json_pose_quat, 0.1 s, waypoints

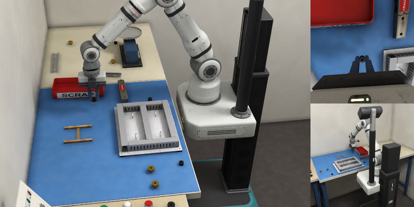R 553 84 916, 0 0 -100, -100 0 0, 17. Base. Camera 469 1637 1959, -9 -82 -57, -99 11 0
{"arm": {"position": [0.553, 0.084, 0.916], "rotation": [0.001, -0.708, 0.707, -0.002], "gripper": 0.017}, "base": [0.000, 0.000, 0.000]}

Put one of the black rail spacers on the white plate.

{"arm": {"position": [0.511, 0.106, 0.936], "rotation": [0.000, -0.707, 0.707, -0.001], "gripper": 0.000}}
